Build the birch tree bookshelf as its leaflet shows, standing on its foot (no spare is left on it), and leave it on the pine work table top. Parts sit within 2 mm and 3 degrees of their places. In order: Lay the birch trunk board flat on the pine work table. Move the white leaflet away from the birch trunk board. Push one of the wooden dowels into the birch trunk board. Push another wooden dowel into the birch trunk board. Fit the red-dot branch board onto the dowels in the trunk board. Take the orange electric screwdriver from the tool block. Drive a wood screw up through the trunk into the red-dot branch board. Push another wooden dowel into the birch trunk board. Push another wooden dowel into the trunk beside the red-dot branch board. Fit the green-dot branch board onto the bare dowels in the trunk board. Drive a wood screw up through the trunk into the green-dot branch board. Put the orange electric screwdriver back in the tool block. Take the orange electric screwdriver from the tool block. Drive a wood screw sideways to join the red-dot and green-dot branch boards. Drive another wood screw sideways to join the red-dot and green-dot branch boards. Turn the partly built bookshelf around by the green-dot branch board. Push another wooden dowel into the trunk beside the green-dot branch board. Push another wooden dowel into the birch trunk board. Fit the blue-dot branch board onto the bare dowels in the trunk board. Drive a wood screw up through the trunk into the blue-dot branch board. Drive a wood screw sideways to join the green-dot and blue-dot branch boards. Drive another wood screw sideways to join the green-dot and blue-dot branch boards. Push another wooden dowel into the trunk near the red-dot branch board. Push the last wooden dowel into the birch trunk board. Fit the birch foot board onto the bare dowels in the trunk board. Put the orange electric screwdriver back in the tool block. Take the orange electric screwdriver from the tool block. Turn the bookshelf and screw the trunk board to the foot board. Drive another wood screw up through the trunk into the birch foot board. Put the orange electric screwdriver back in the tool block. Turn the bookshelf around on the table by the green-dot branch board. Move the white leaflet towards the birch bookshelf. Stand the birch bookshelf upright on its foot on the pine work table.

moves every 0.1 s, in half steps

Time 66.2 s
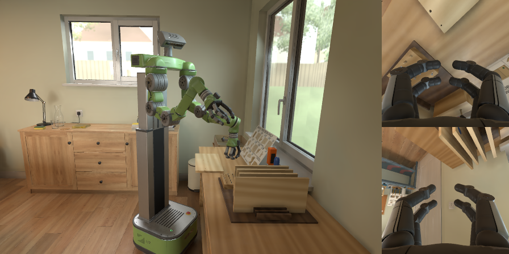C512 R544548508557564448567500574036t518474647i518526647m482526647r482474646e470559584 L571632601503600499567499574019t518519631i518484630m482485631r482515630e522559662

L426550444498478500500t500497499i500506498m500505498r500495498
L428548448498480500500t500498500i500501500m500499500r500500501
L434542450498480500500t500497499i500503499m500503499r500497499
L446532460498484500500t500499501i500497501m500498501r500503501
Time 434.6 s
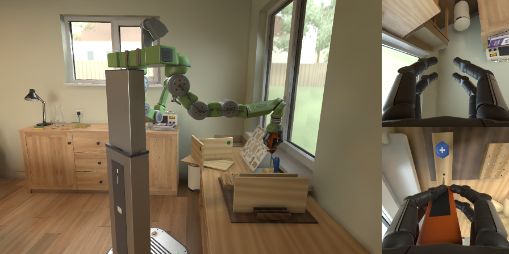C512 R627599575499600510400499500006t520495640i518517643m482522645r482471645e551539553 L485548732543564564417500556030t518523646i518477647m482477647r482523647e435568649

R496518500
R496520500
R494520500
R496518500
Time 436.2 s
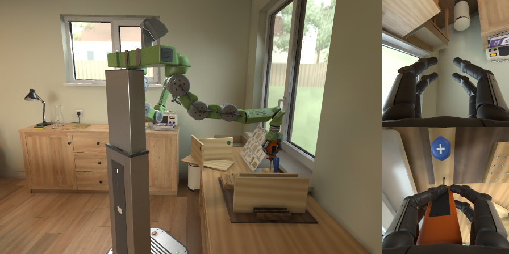C512 R627611575500600510400500500006t520495640i518517643m482522645r482471645e551544553 L485548732543564564417500556030t518523646i518477647m482477647r482523647e435568649

hold
R496506500
R496516500
R496528498
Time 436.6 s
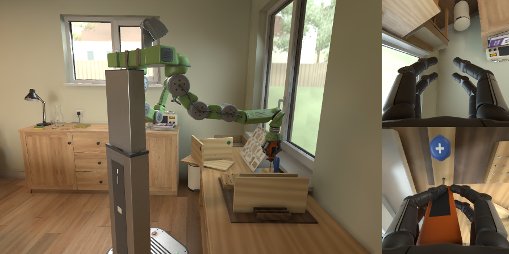C512 R627613575499600510400500500006t520495640i518517643m482522645r482471645e551545553 L485548732543564564417500556030t518523646i518477647m482477647r482523647e435568649

R496532498
R496534500
R498528500
R496522500
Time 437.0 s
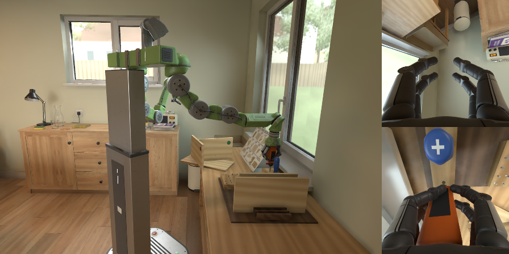C512 R627621575499600510400499500006t520495640i518517643m482522645r482471645e552547553 L485548732543564564417500556030t518523646i518477647m482477647r482523647e435568649

R496516500
R496506500
R496502500
hold
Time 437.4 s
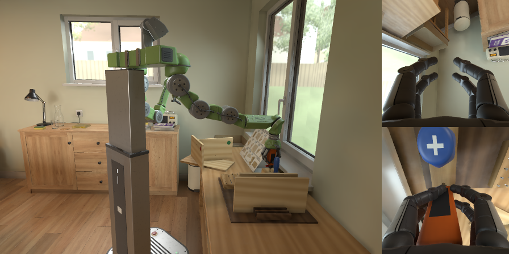C512 R627624575500600510400500500006t520495640i518517643m482522645r482471645e552548553 L485548732543564564417500556030t518523646i518477647m482477647r482523647e435568649

hold
hold
hold
R498496500
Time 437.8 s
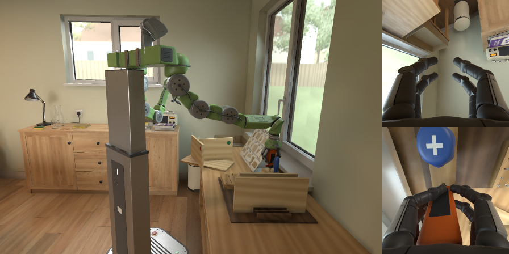C512 R627624575500600509400500500006t520495640i518517643m482522645r482471645e552548553 L484548732543564564417500556030t518523646i518477647m482477647r482523647e435568649

hold
hold
hold
hold
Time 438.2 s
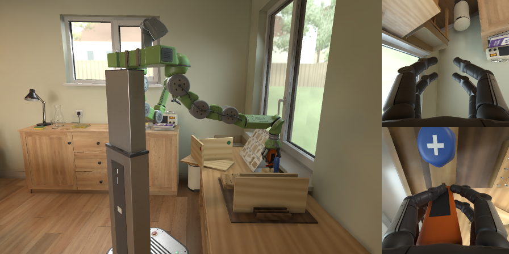C512 R627624575500600509400500500006t520495640i518517643m482522645r482471645e552548553 L485548732543564564417500556030t518523646i518477647m482477647r482523647e435568649

hold
hold
hold
Rt499516489i500459473r500554468
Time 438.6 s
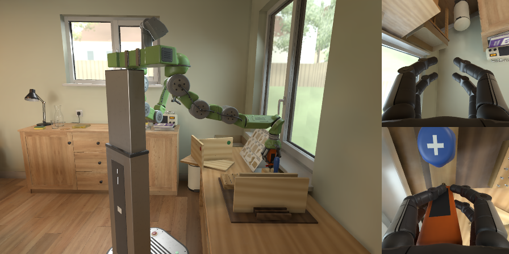C512 R627624575500600509400500500006t520495640i518517643m482522645r482471645e552548553 L485548732543564564417500556030t518523646i518477647m482477647r482523647e435568649

Rt499511493i500464479m500459477r500549475
Rt499493502i500487495m500481493r500527492
Rt499472506i500514503m500509501r500498500
R496498500t499466507i500523504m500518502r500489501
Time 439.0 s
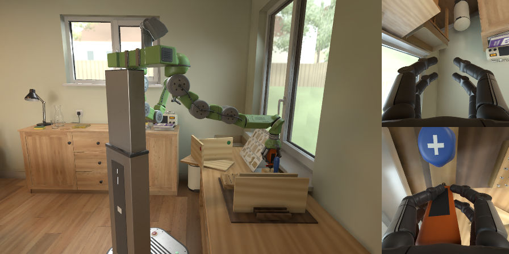C512 R627623575500600509400500500011t520490641i518517643m482523645r482470646e552548553 L484548732543564564417500556030t518523646i518477647m482477647r482523647e435568649

Rt499463505i500528503m500521501r500488500
Rt499474501i500518501r500488500
Rt499494500i500506500m500505500r500496500
Rt500504500
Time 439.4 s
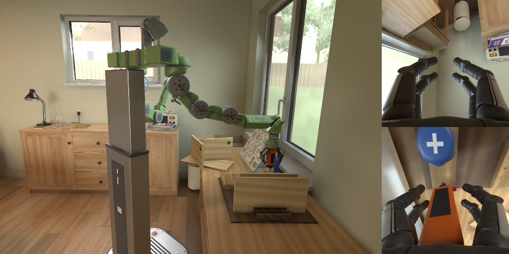C512 R627624575500600510400500500073t518452646i518542646m482542646r482458646e552548553 L485548732543564564417500556030t518523646i518477647m482477647r482523647e435568649

Ri500498500m500498500
Rr500501500
Rt500502500
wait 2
R498496498
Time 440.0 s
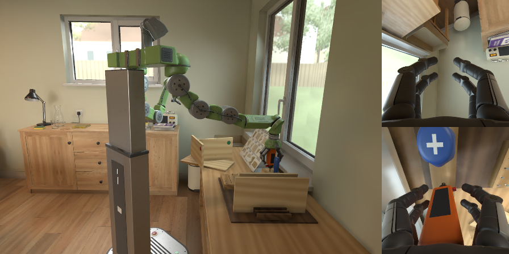C512 R627624575500600510400500500064t519460646i518540646m482541646r482459646e552548553 L485548732543564564417500556030t518523646i518477647m482477647r482523647e435568649

hold
R496494498
R496494498
R496494500
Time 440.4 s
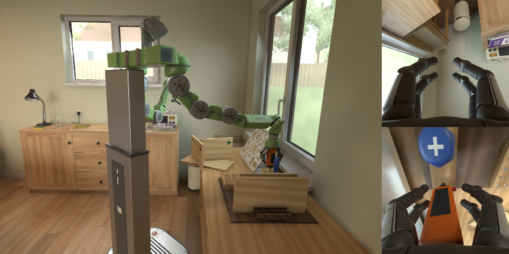C512 R627623575500600510400500500064t519460646i518540646m482541646r482459646e552548553 L485548732543564564417500556030t518523646i518477647m482477647r482523647e435568649

hold
R496496500
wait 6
R496498500
hold
hold
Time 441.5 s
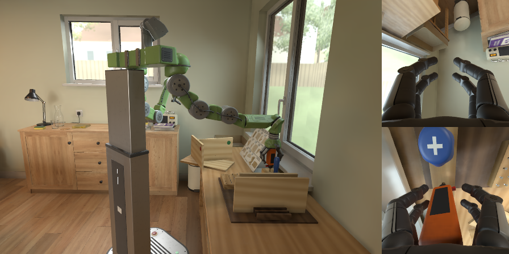C512 R627623575500600510400500500064t519460646i518540646m482541646r482459646e552548553 L485548732543564564417500556030t518523646i518477647m482477647r482523647e435568649

R498498500498498500500
R498496502494494500500
R500494506492488498500
R500496508488484498500
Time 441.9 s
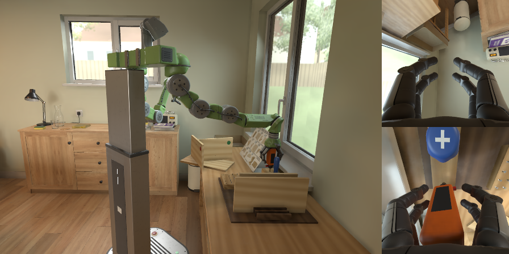C512 R627622575500600505400500494064t519460646i518540646m482541646r482459646e552547555 L485548732543564564417500556030t518523646i518477647m482477647r482523647e435568649

R502498506488484498500
R500498504490488498500
R498500502494492498500
hold
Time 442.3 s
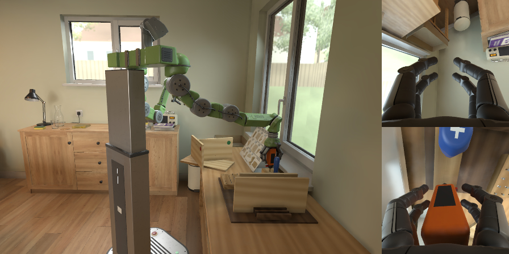C512 R628623576501600499401500485064t519460646i518540646m482541646r482459646e553546557 L485548732543564564417500556030t518523646i518477647m482477647r482523647e435568649

R498498500
hold
R496498500t500505500i500495500m500495500r500505500
R496500498
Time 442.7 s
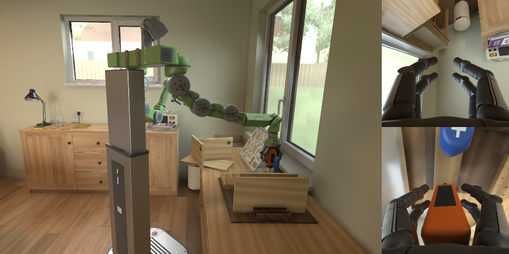C512 R628623576501600499401500486063t519461646i518539646m482540646r482460646e554546557 L484548732543564564417500556030t518523646i518477647m482477647r482523647e435568649

Rt500505500i500495500m500495500r500505500
Rt500505500i500495500m500495500r500505500
Rt500505500i500495500m500495500r500505500
Rt500505500i500495500m500495500r500505500
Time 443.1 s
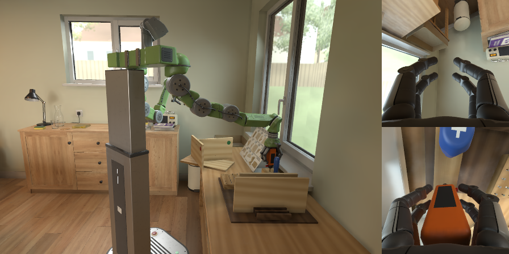C512 R628623576501600499401501486048t519468646i518533646m482533646r482467646e554546557 L485548732543564564417500556030t518523646i518477647m482477647r482523647e435568649

Rt500505500i500495500m500495500r500505500
Rt500505500i500495500m500495500r500505500
Rt500505500i500495500m500495500r500505500
Rt500505500i500495500m500495500r500505500
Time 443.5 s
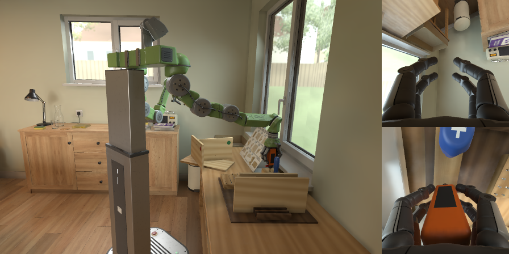C512 R628623576501600499401501486039t519473647i518528647m482529647r482472646e554546557 L485548732543564564417500556030t518523646i518477647m482477647r482523647e435568649

Rt500499500i500499500m500501500r500505500
Rt500501500i500498500m500498500r500501500
Rt500516495i500477493m500477493r500522493
Rt500532486i500458479m500457479r500540480
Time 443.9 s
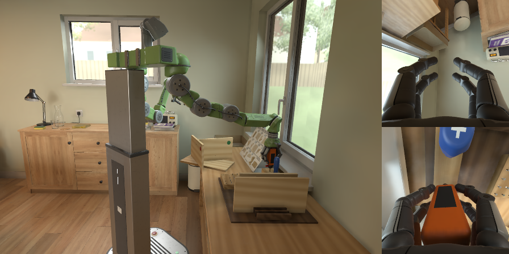C512 R628623576501600499401500486035t519474647i518526647m482527647r482474646e554546557 L485548732543564564417500556030t518523646i518477647m482477647r482523647e435568649

Rt500540478i500448466m500447466r500552467
Ri500449467m500448467
Rt499537480
Rt499536481r500550468
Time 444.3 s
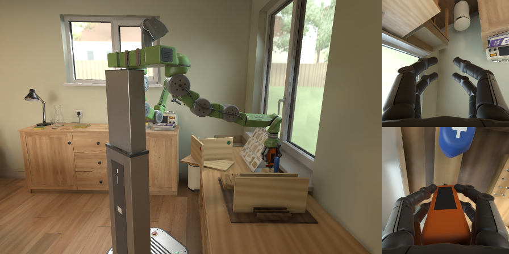C512 R628624576501600499401500486032t519477645i518525646m482526646r482475646e554546557 L485548732543564564417500556030t518523646i518477647m482477647r482523647e435568649

hold
hold
hold
hold
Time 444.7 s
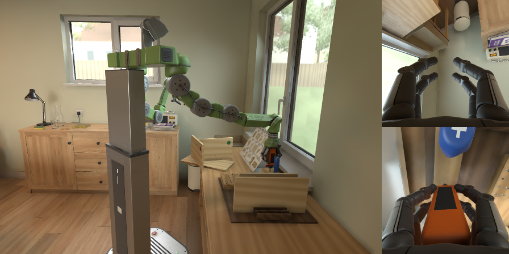C512 R628624576501600499401500486032t519477645i518525646m482526646r482475646e554546557 L485548732543564564417500556030t518523646i518477647m482477647r482523647e435568649

hold
hold
hold
hold
